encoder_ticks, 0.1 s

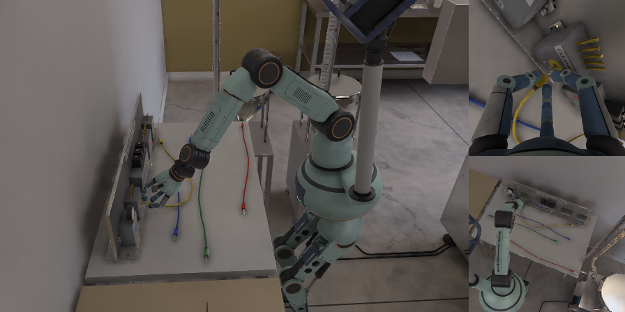R joints -19 38 100 82 -18 -4, 627 151 910, 64 -7 -77, 29 -90 33, 18, tips 0 -18 146, 15 8 146, -14 8 146. Torso joints 282. Base. Camera 437 1266 1856, -7 -82 -57, -100 7 2
1831,2480,3190,2978,1842,2006,18,0,-18,146,15,8,146,-14,8,146,282,0,0,2048

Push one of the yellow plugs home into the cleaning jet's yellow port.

1830,2478,3228,2744,1812,2228,30,0,-23,147,20,11,146,-20,11,147,282,0,0,2048
